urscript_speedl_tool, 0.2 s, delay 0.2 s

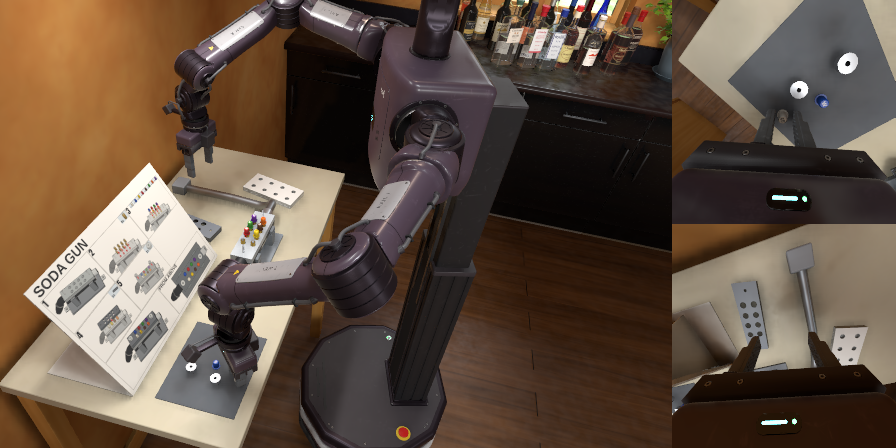R -303 796 1117, 0 100 0, 41 0 91, 68. L -126 931 568, 0 100 0, -53 1 85, 25. Base. Camera 1812, 6 66 75, 100 -9 0

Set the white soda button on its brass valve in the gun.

speedl(in_tool([0.000, 0.000, 0.000, 0.00, 0.00, 0.00]), a=5) # right
rq_move(96) # right
speedl(in_tool([0.000, 0.000, 0.000, 0.00, 0.00, 0.00]), a=5) # left
rq_move(255) # left
set_base([0.000, 0.000, 0.00])
